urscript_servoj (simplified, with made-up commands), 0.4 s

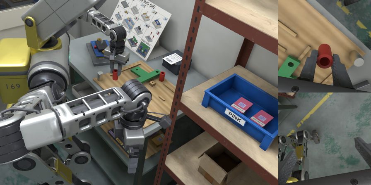R joints 25 120 -10 125 122 -89 25, 275 -375 316, 0 0 -100, 0 -100 0, 110. L joints 57 72 -68 132 77 -90 -65, 315 265 114, 0 1 -100, -83 56 0, 27. Torso joints 388. Base. Camera 153 -895 985, 19 74 -65, 98 -16 10
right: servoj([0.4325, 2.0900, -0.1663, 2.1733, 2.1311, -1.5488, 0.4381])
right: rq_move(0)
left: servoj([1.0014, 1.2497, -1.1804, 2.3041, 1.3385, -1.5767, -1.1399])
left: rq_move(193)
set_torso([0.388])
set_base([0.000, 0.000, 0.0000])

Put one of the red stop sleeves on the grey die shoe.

left: servoj([1.0948, 1.4335, -1.0488, 2.2074, 1.5468, -1.6524, -1.2066])
left: rq_move(255)
set_base([0.000, 0.000, 0.0003])
